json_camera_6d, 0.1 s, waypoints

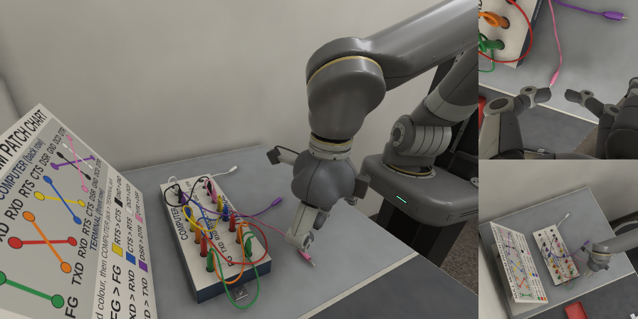R 137 138 452, 2 85 52, 64 -41 65, 22, tips 0 -24 158, 30 125 157, 0 21 160, -30 125 157. Base. Camera 1213, 1 -89 -46
{"arm": {"position": [0.137, 0.138, 0.452], "rotation": [-0.767, -0.321, 0.556, 0.641, -0.409, 0.649], "gripper": 0.022, "thumb": [0.000, -0.024, 0.158], "index": [0.030, 0.125, 0.157], "middle": [0.000, 0.021, 0.160], "ring": [-0.030, 0.125, 0.157]}, "base": [0.000, 0.000, 0.000]}

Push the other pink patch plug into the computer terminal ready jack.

{"arm": {"position": [0.138, 0.141, 0.453], "rotation": [-0.781, -0.313, 0.540, 0.624, -0.412, 0.664], "gripper": 0.022, "thumb": [0.000, -0.024, 0.158], "index": [0.030, 0.124, 0.157], "middle": [0.000, 0.021, 0.160], "ring": [-0.030, 0.124, 0.157]}, "base": [0.000, 0.000, 0.000]}
